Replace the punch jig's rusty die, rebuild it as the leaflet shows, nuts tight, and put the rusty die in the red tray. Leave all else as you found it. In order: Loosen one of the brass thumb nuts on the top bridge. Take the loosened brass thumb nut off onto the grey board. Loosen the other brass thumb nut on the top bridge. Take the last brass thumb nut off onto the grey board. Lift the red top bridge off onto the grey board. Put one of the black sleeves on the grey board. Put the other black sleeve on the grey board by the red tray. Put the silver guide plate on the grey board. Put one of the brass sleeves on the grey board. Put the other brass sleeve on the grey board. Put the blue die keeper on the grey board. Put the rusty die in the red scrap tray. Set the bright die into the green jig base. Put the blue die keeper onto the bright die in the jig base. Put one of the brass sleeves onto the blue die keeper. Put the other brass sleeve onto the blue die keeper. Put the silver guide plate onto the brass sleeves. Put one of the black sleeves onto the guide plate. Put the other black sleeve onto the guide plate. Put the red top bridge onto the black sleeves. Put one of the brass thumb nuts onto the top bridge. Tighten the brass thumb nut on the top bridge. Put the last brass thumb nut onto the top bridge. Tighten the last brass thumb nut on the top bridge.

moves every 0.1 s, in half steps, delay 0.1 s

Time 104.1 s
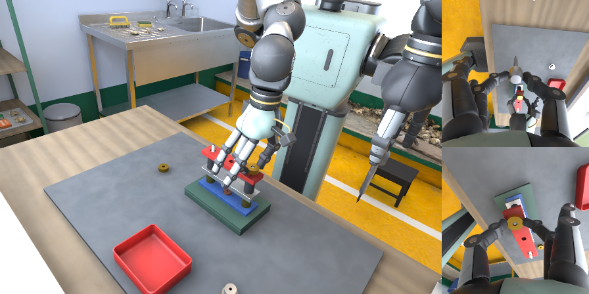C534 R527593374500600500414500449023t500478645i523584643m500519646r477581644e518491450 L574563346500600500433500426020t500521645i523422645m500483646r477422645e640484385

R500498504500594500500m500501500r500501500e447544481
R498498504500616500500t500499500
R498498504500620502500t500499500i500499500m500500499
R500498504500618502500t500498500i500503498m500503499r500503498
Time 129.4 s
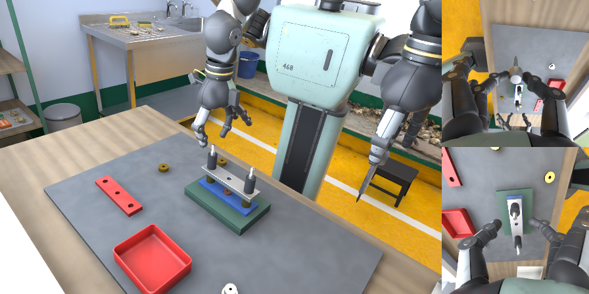C534 R506589395500600500568500573047t500467645i523603629m500531647r477603629e483498465 L574563346500600500433500426020t500521645i523422645m500483646r477422645e640484385

R500532502
R498546502t500505500m500495500
R498550502t500505500m500495500
R500542504t500505500m500495500
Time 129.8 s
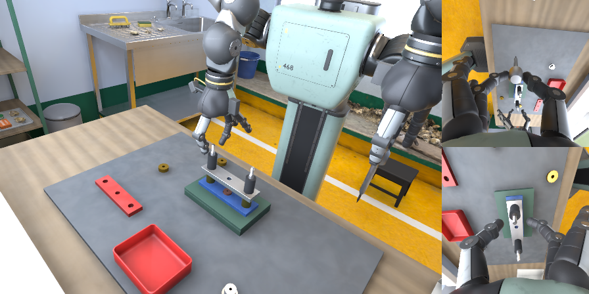C534 R505597395500600501568499573038t500471645i523603629m500526647r477603629e481503462 L574563346500600500433500426020t500521645i523422645m500483646r477422645e640484385

R502528504t500505500m500495500
R500514504t500505500m500495500
Rt500505500m500495500
Rt500505500m500495500
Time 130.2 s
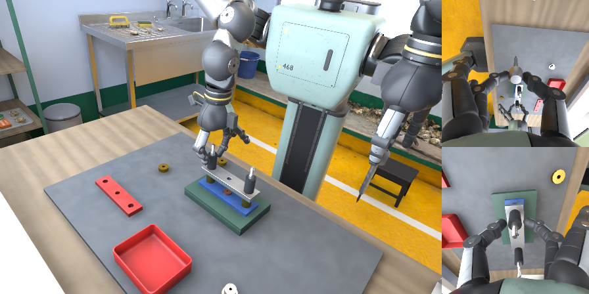C534 R505603395500600500568500573025t500477645i523603629m500520647r477603629e480505461 L574563346500600500433500426020t500521645i523422645m500483646r477422645e640484385

Rt500505500m500495500
Rt500502500m500498500
Rt500503499i500499500m500495498r500499501
Rt500506498i500497503m500490496r500495505
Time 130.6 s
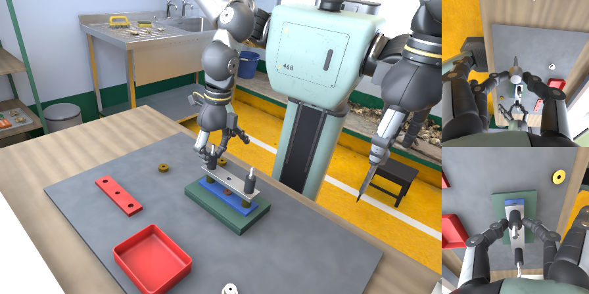C534 R505603395500600500568500573021t500479645i523602630m500518647r477603629e480505461 L574563346500600500433500426020t500521645i523422645m500483646r477422645e640484385

Rt500508497i500494505m500486495r500494505
R500496502i500494505m500487495r500494505
R500478502t500509497i500494505m500487495r500494505
R500454504i500494505r500494505
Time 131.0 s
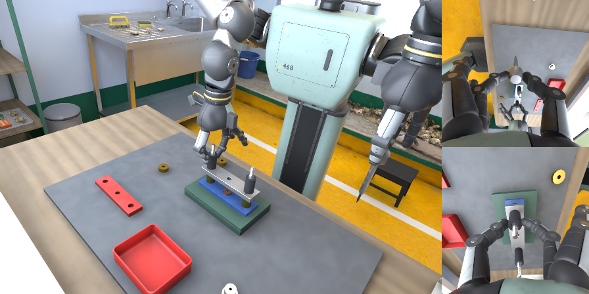C534 R505600394500600500568499573019t500480645i523596635m500517646r477596635e481504461 L574563346500600500433500426020t500521645i523422645m500483646r477422645e640484385

R500428504t500507497i500493505m500489496r500493505
R500412504t500505499m500493498e525454519
R498424506t500504499i500499501m500494498r500499500
R493446510i500499500r500500499
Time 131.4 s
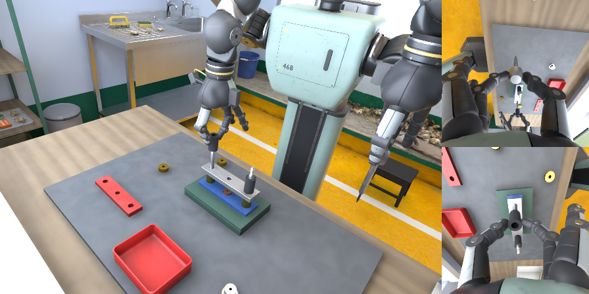C534 R505585395500600500568500573020t500480645i523590639m500517647r477590639e484496466 L574563346500600500433500426020t500521645i523422645m500483646r477422645e640484385

R473476527i500500499r500499500
R454500547i500501499r500497502
R439522563i500498501r500498501
R434534572
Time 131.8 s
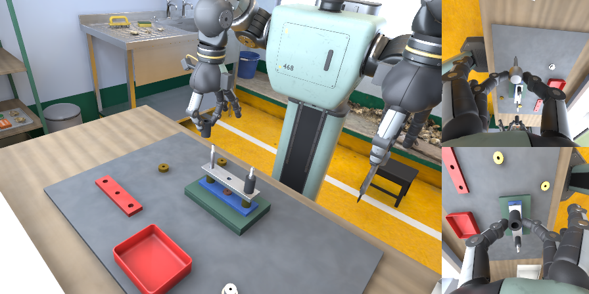C534 R495585405501600500568500573020t500480645i523590639m500517647r477588640e477495475 L574563346500600500433500426020t500521645i523422645m500483646r477422645e640484385

R434544572e449518557
R438550568500500502500
R439558565m500493498
R445566561
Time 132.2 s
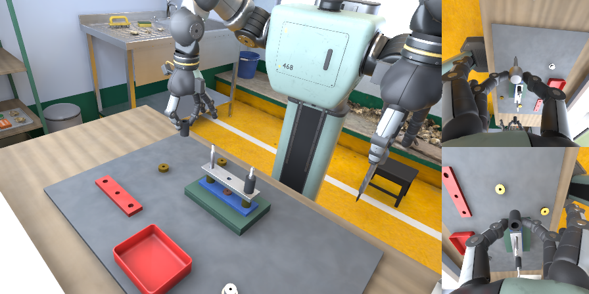C534 R483595418500600500568500573020t500480645i523588640m500517647r477587640e467500488 L574563346500600500433500426020t500521645i523422645m500483646r477422645e640484385

R449574555r500499501
R455582549
R468584536e465562514
R483582523
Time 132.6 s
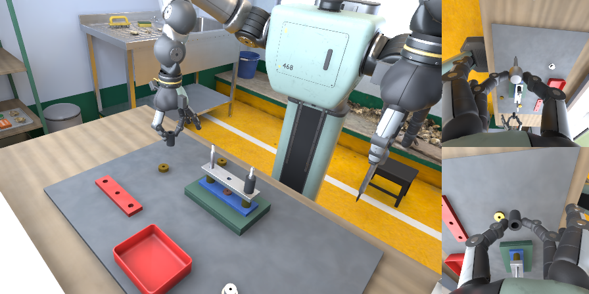C534 R473613428500600500568500573020t500480645i523587640m500517647r477587641e458511494 L574563346500600500433500426020t500521645i523422645m500483646r477422645e640484385

R493564512t500505498i500498501
R498536504t500506498m500492497r500499501e488532495
R502516502i500496502m500491497r500497502
Ri500496502r500496502
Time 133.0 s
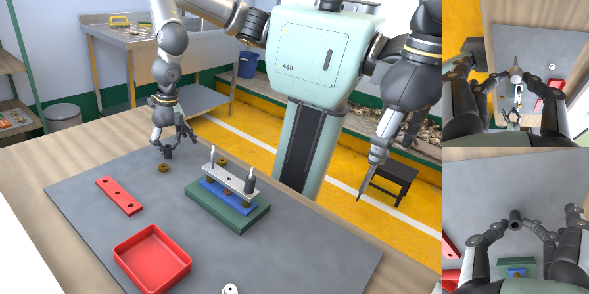C534 R472623429500600500568500573020t500480645i523586641m500517647r477586641e455519494 L574563346500600500433500426020t500521645i523422645m500483646r477422645e640484385

Rt500504499m500493498r500498501
Ri500501500m500494498r500501499
Ri500503499r500503498
Ri500504498r500503498
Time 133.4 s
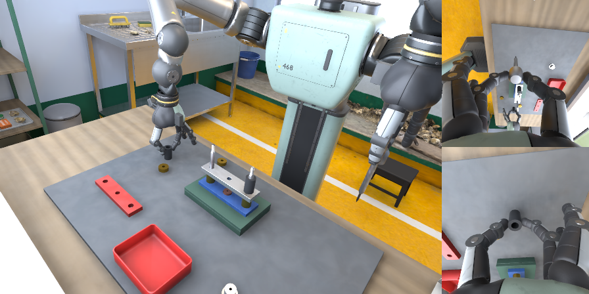C534 R472623429500600500568500573020t500480645i523586642m500517647r477585641e455519493 L574563346500600500433500426020t500521645i523422645m500483646r477422645e640484385

Rr500503498
R502500500
hold
hold
Rt500505499m500492498
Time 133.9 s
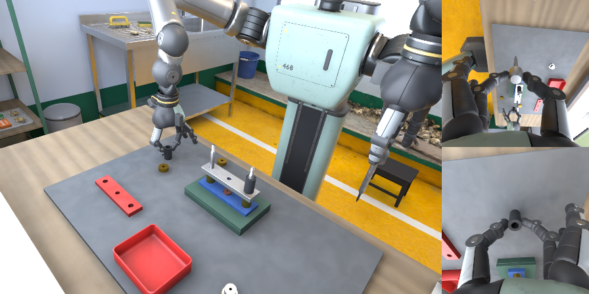C534 R472623429500600500568500573020t500480645i523587640m500517647r477587640e455519493 L574563346500600500433500426020t500521645i523422645m500483646r477422645e640484385

Rt500506498i500498501m500491497r500498501
Rt500503499i500499500m500496499r500499501
Rt500499500i500501500m500501500r500501500
Ri500501499r500501499
Rt500499500m500501500
Rt500499500
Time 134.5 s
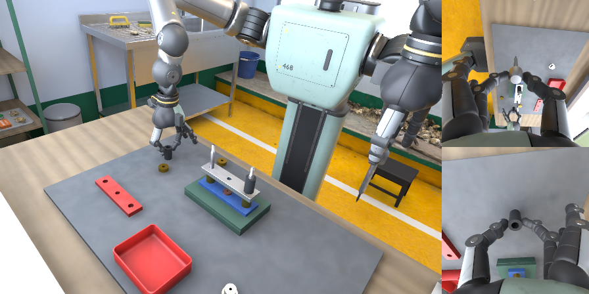C534 R472623429500600500568500573022t500479645i523587641m500519647r477587640e455519493 L574563346500600500433500426020t500521645i523422645m500483646r477422645e640484385

R502498502t500498500m500501500
Rt500494500i500502499m500505500r500501500
Rt500492500i500507496m500509500r500507496
R502484502t500491500i500509494m500510500r500509495
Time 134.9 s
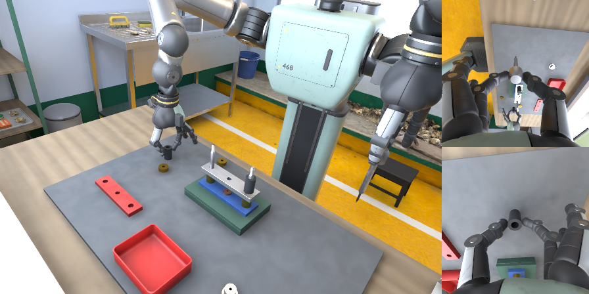C534 R473623429500600500568500573028t500476645i523588640m500521647r477588639e455519493 L574563346500600500433500426020t500521645i523422645m500483646r477422645e640484385

R502458500i500510493r500510493
R512432491i500509493r500508493
R527414479i500507495r500505495
R540414464500498500500i500505496r500503498
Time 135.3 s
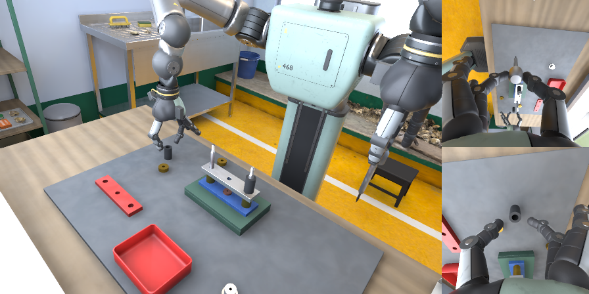C534 R474612427500600500569500573043t500469645i523599632m500530647r477597634e458513494 L574563346500600500433500426020t500521645i523422645m500483646r477422645e640484385

R553422449r500502498
R563434440r500504496e545458439
R567448436i500502498r500504496e555454435
R570454432e564454432
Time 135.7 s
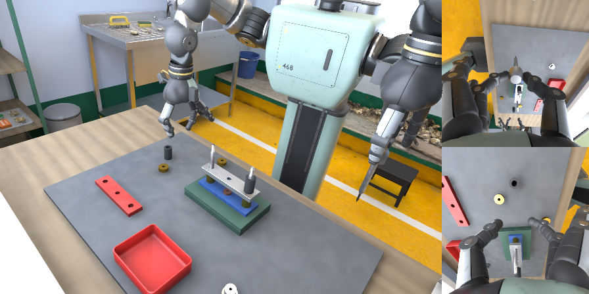C534 R488595414500600500568500573044t500468645i523601631m500530647r477600631e467503482 L574563346500600500433500426020t500521645i523422645m500483646r477422645e640484385

R574462432e562470428
R576470430e560484427
R574478430e562494427
R574482428e566500428
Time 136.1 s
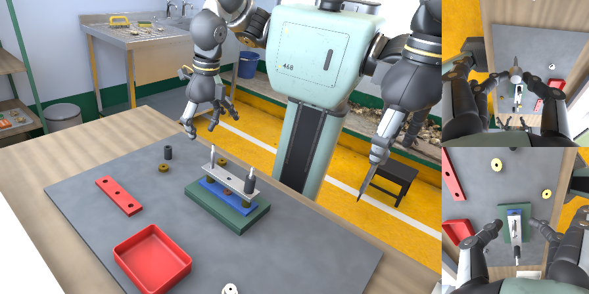C534 R504589398499600500568500573044t500468645i523601631m500530647r477602629e481498467 L574563346500600500433500426020t500521645i523422645m500483646r477422645e640484385

R578486428e572504428
R578492428e576508430
R578496428
R567504438
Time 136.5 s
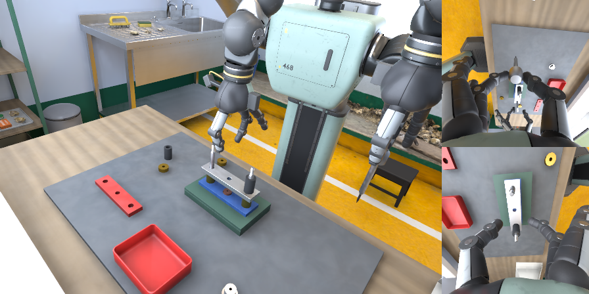C534 R518587383500600500568500573044t500468645i523601631m500530647r477602629e498499452 L574563346500600500433500426020t500521645i523422645m500483646r477422645e640484385

R548514455
R527514477
R510506491
hold
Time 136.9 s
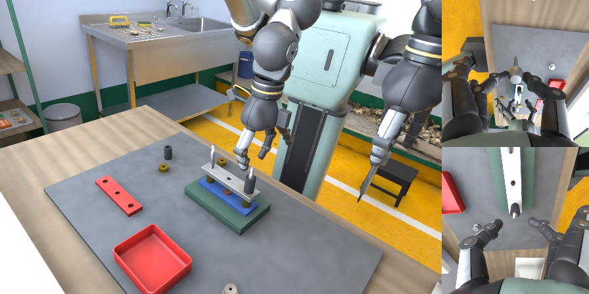C534 R528589374500600500568500573044t500468645i523601631m500530647r477602629e506503445 L574563346500600500433500426020t500521645i523422645m500483646r477422645e640484385

hold
hold
hold
hold
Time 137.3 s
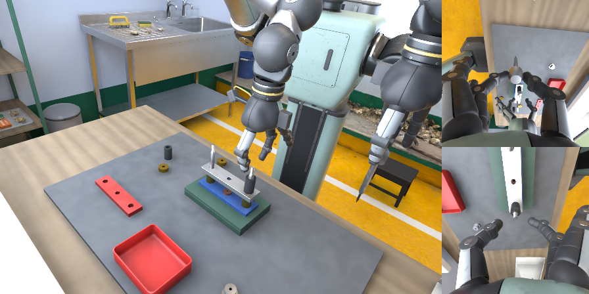C534 R528589374500600500568500573044t500468645i523601631m500530647r477602629e505503446 L574563346500600500433500426020t500521645i523422645m500483646r477422645e640484385

R498498506
hold
Lm500519492
hold
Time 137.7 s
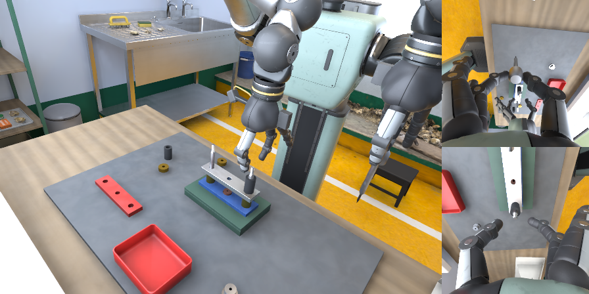C534 R527589374500600500568500574044t500468645i523601631m500530647r477602629e505503446 L574563346500600500433500426020t500521645i523422645m500483646r477422645e640484385

hold
R500516504t500504500i500501499m500496500
R500534504t500505500m500495500
R500548502t500505500m500495500
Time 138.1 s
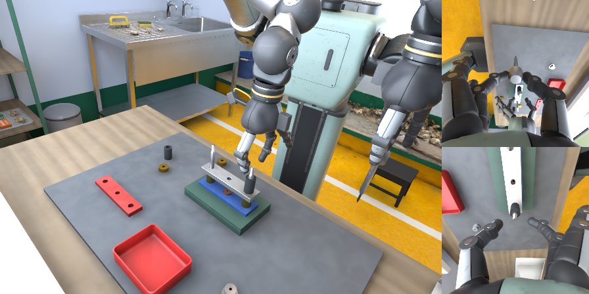C534 R528594374500600500568500574038t500471645i523601631m500527647r477602629e504504445 L574563346500600500433500426020t500521645i523422645m500483646r477422645e640484385

R500550502500502500500t500505500i500502498m500495500
R500542504t500505500m500495500
R500528504t500505500m500495500
R500514504t500505500m500495500
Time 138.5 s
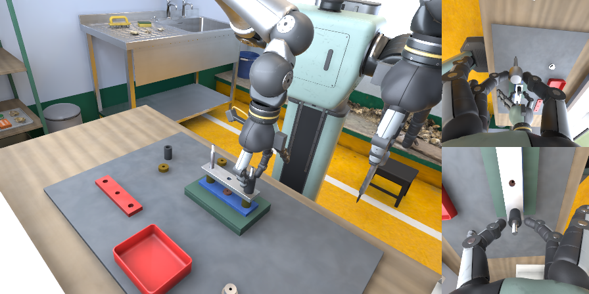C534 R528603374500600500568500573027t500476645i523600631m500521647r477602629e503510443 L574563346500600500433500426020t500521645i523422645m500483646r477422645e640484385

Rt500505500m500495500
Rt500505500m500494500
Rt500505500m500494500
Rt500502499m500497499
Rt500505498i500501499m500492497r500498502
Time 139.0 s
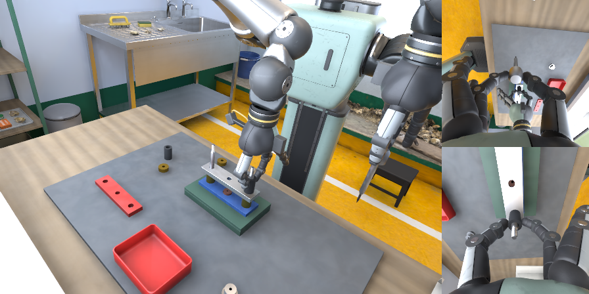C534 R528603374500600500568500573021t500480646i523600631m500518648r477602629e502510442 L574563346500600500433500426020t500521645i523422645m500483646r477422645e640484385

R498494504t500508497i500498502m500487495r500495504
R498478504t500509497i500494505m500486495r500494505
R498456502t500510497i500493506m500486495r500494505
R500428502i500493505r500494505
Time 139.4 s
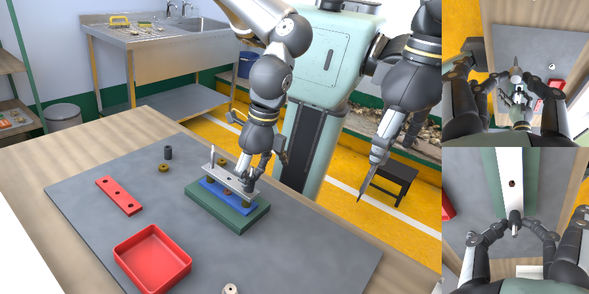C534 R528598374500600500568500573019t500480645i523595635m500517647r477597633e503508443 L574563346500600500433500426020t500521645i523422645m500483646r477422645e640484385

R498412504t500509497i500494504r500493505
R496422504t500507497i500496503m500488495r500493504e527460517
R490444503t500505498i500495503m500492497r500493504e527466515
R466462498t500504499i500498501m500493498r500493504e519474513
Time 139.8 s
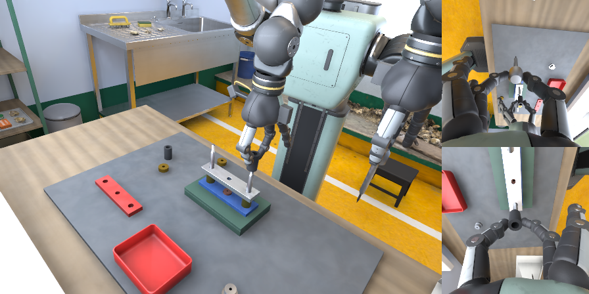C534 R527583374500600500568500573019t500480645i523589640m500517647r477589639e507499448 L574563346500600500433500426020t500521645i523422645m500483646r477422645e640484385

R438474493i500502498r500496503e504486508
R415488491i500502498r500499501
R401500487i500500499r500501499
R397516490
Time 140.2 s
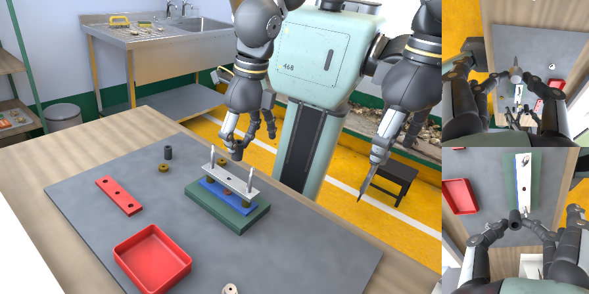C534 R513579372500600500568500573020t500480645i523589639m500517647r477586641e506498449 L574563346500600500433500426020t500521645i523422645m500483646r477422645e640484385

R401526489500500500500
R407540491
R415554491r500502500
R424570494e471562478
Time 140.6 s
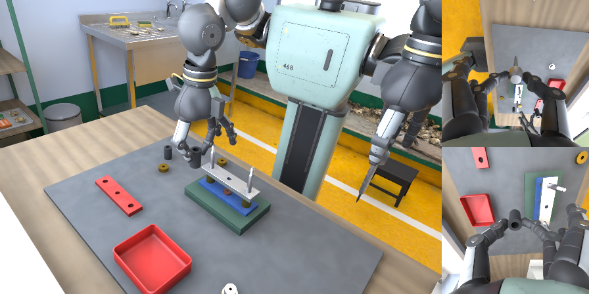C534 R492586369500600501568499573020t500480645i523588639m500517647r477587640e501505446 L574563346500600500433500426020t500521645i523422645m500483646r477422645e640484385

R438578493498500500500e471574476
R452588497t500506498i500499501m500491497r500499501e473576477
R464594500t500505498m500492497r500501499e479574479
R478594501t500506498i500498502m500491497e483574481
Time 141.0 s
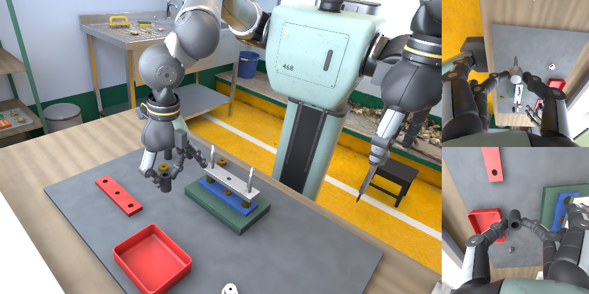C534 R479605367501600500568499573019t500480645i523587640m500517647r477588640e495520442 L574563346500600500433500426020t500521645i523422645m500483646r477422645e640484385

R490586503t500505498i500499501m500492497e487568485
R496566504t500504499m500493498r500499500
R500540504r500498501
R500516504i500501499
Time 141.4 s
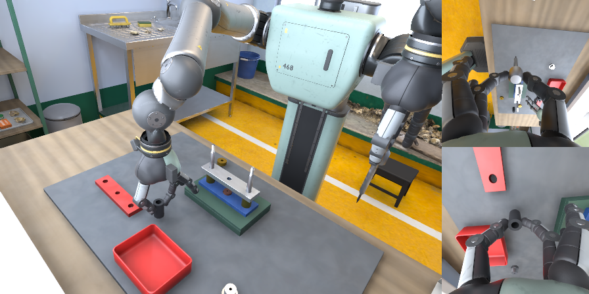C534 R476622367500600500568500573019t500480645i523586641m500517647r477588640e492530440 L574563346500600500433500426020t500521645i523422645m500483646r477422645e640484385

hold
Rt500505498m500492497
Ri500499500m500493498r500499501
Rt500503499i500500501m500495498r500499500
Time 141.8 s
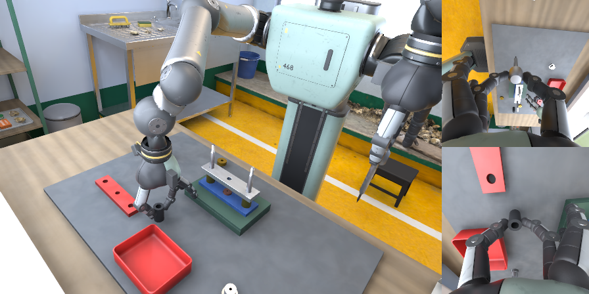C534 R477623367500600500568500573019t500480645i523587640m500517647r477587640e492531440 L574563346500600500433500426020t500521645i523422645m500483646r477422645e640484385

Rt500501500i500500501m500498500r500499500
Rt500499500i500501500m500501500r500501500
Ri500499500
Rt500499500i500500499m500501500
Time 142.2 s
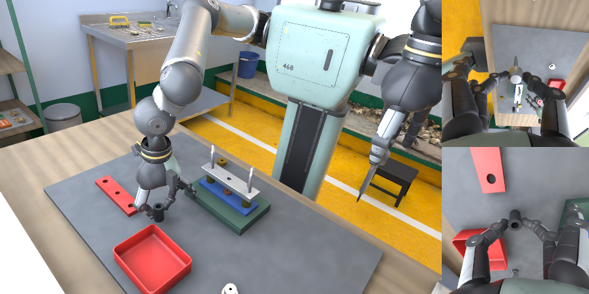C534 R477623367500600500568500573021t500479645i523587641m500518647r477588640e492531440 L574563346500600500433500426020t500521645i523422645m500483646r477422645e640484385

R500500504t500499500m500501500r500499500
Rt500496500m500503500r500500499
Rt500492500i500505497m500507500r500505496
R500494504t500490500i500509494m500510500r500510493
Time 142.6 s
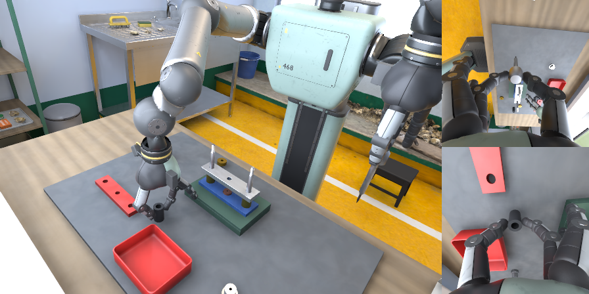C534 R477623367500600500568500573025t500477645i523587640m500520647r477587640e492531440 L574563346500600500433500426020t500521645i523422645m500483646r477422645e640484385

R500470504t500489500i500510493m500511500r500511493
R502442506t500489500i500509493m500512500r500509493
R509414510t500491500i500507495r500506495
R517400513t500495500r500504496
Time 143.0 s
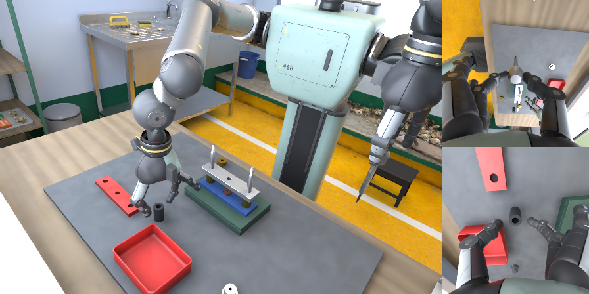C534 R477615367500600500568500573049t500466645i523598633m500532647r477599632e493524442 L574563346500600500433500426020t500521645i523422645m500483646r477422645e640484385

R529398516i500503497
R541404522
R558416531t500499500i500501499
R572430536r500501500e512436531
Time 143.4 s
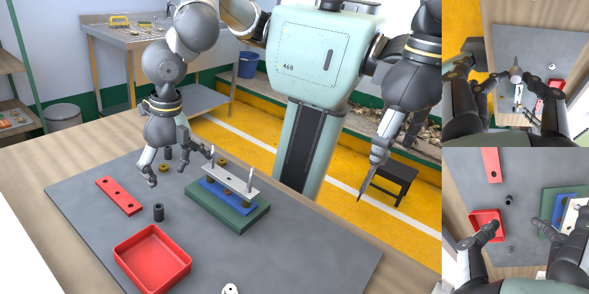C534 R484593370500600499568501573056t500462645i523601630m500536647r477602629e494510447 L574563346500600500433500426020t500521645i523422645m500483646r477422645e640484385

R582450542e508442532
R589468545e506456528
R593490545e501468522
R590508543e499484512
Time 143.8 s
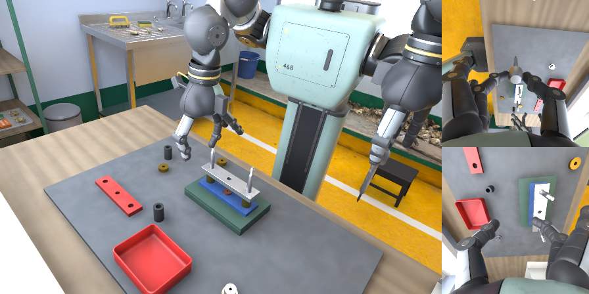C534 R505584380500600500568501573056t500462645i523602629m500536647r477603629e494499454 L574563346500600500433500426020t500521645i523422645m500483646r477422645e640484385

R572522536
R545526524
R521518513
hold
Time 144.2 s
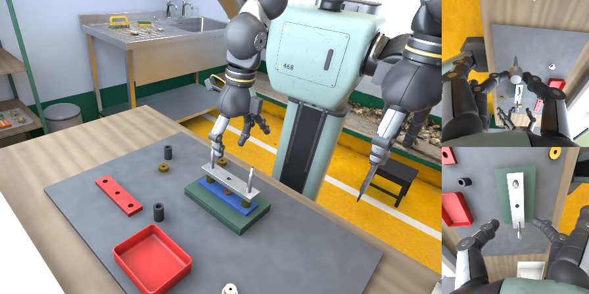C534 R516589384500600500568500573056t500462645i523602629m500536647r477603629e493500455 L574563346500600500433500426020t500521645i523422645m500483646r477422645e640484385

hold
hold
R500524504t500504500m500496500
R498554504t500505500m500494500
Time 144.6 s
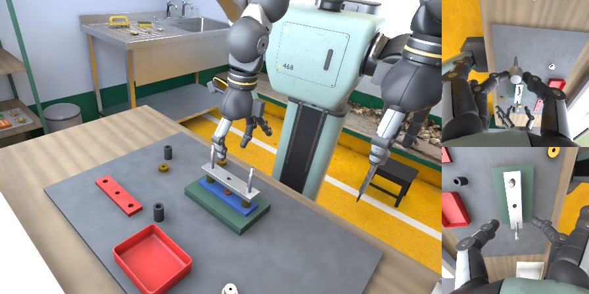C534 R517593385500600500568500573054t500463645i523602629m500534647r477603629e492501454 L574563346500600500433500426020t500521645i523422645m500483646r477422645e640484385

R498578502t500505500
R498584502t500505500m500494500
R500570504t500505500m500494500
R500546504t500505500m500494500
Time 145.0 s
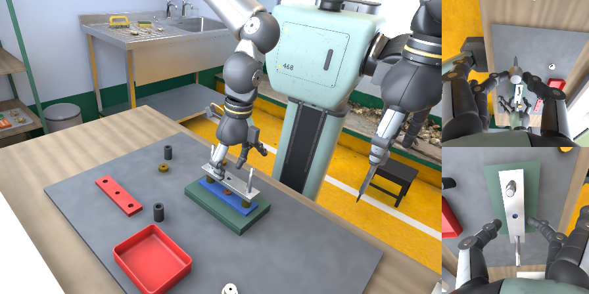C534 R516608384500600501568499573043t500468645i523602629m500528647r477603629e489510450 L574563346500600500433500426020t500521645i523422645m500483646r477422645e640484385

R500522504t500505500m500494500
Rt500506500m500494500
Rt500506500m500499500
Rt500504499m500493498
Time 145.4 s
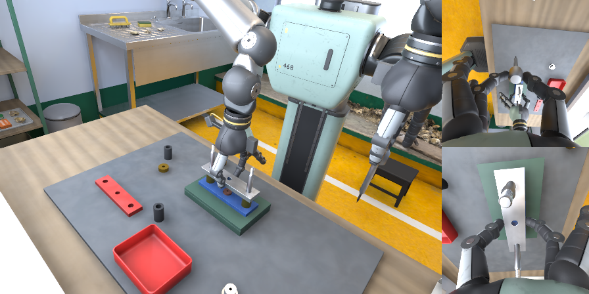C534 R516611384500600500568500573035t500472646i523602629m500525648r477603629e489512449 L574563346500600500433500426020t500521645i523422645m500483646r477422645e640484385

Rt500511496i500496503m500481493r500497502
Rt500519493i500494505m500469487r500494505
Rt500521492i500494505m500466485r500494505
R500492504t500522492i500494505r500494505
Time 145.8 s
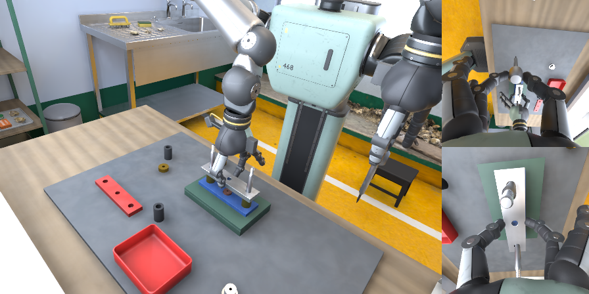C534 R516611384500600500568500573032t500473645i523597634m500523647r477597634e489512449 L574563346500600500433500426020t500521645i523422645m500483646r477422645e640484385

R500472504i500494505m500467485r500494505
R500446502i500493505r500493505
R500420502i500493504r500493505e517456517
R498402504i500493504
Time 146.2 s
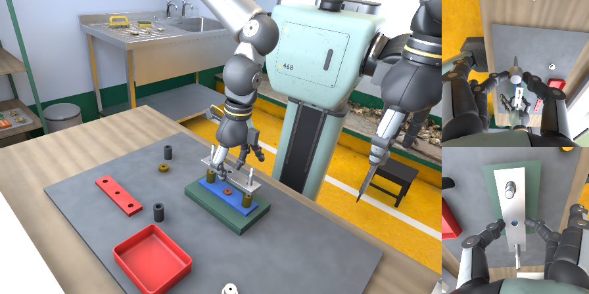C534 R516598384500600500568500573032t500474645i523589640m500523647r477590639e490506452 L574563346500600500433500426020t500521645i523422645m500483646r477422645e640484385

R496402504i500493504r500495503
R490412505i500493504
R472434508i500493504
R450452509r500497501
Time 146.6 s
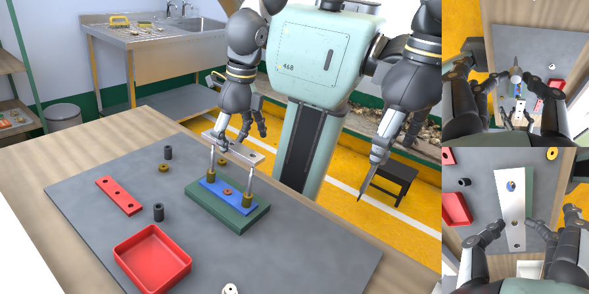C534 R514582385500600500568500573032t500474645i523582643m500523647r477586642e493497457 L574563346500600500433500426020t500521645i523422645m500483646r477422645e640484385

R425476514
R409496517i500498501r500497502
R403520519r500495502
R407540519e465520514
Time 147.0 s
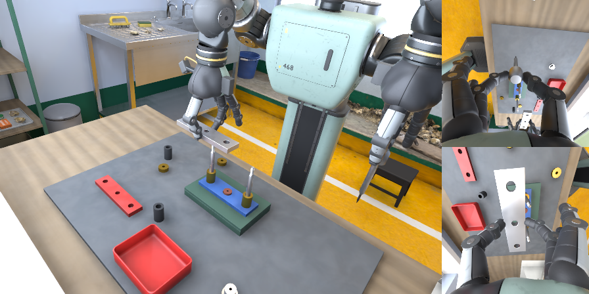C534 R495582388501600500568500573032t500474645i523579645m500523647r477582643e487497463 L574563346500600500433500426020t500521645i523422645m500483646r477422645e640484385

R417558517i500499500r500498501
R427570514r500498501
R439582513
R449588511
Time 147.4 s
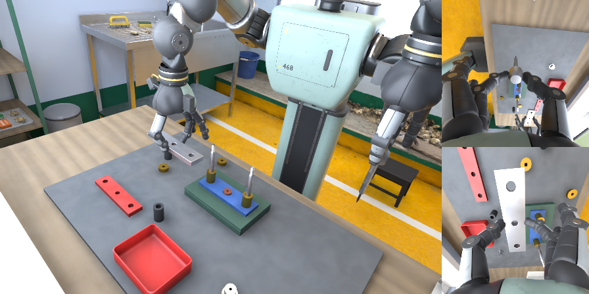C534 R479597390501600500568499573032t500474645i523578645m500523647r477579645e478504464 L574563346500600500433500426020t500521645i523422645m500483646r477422645e640484385

R460596510e465564488
R472598508e469570486
R486594505
R494586504
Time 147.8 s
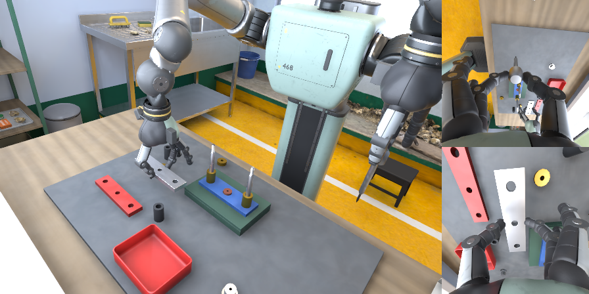C534 R472618391501600500568499573032t500474645i523578645m500523647r477578645e472518462 L574563346500600500433500426020t500521645i523422645m500483646r477422645e640484385

R498562504
R500534504
R500510502e496518496
hold
